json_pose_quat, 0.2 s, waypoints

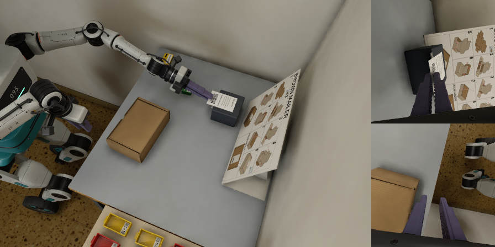R 436 -82 172, 3 21 -98, -99 16 0, 27. L 860 199 78, 93 -22 -31, 30 -7 95, 6. Base. Camera 847 -522 1010, -6 52 -85, 99 16 3
{"right": {"position": [0.436, -0.082, 0.172], "rotation": [0.079, -0.644, 0.758, 0.068], "gripper": 0.027}, "left": {"position": [0.860, 0.199, 0.078], "rotation": [0.460, 0.635, 0.502, 0.365], "gripper": 0.006}, "base": [0.000, 0.000, 0.000]}

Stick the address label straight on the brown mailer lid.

{"left": {"rotation": [0.461, 0.635, 0.502, 0.365], "gripper": 0.003}}
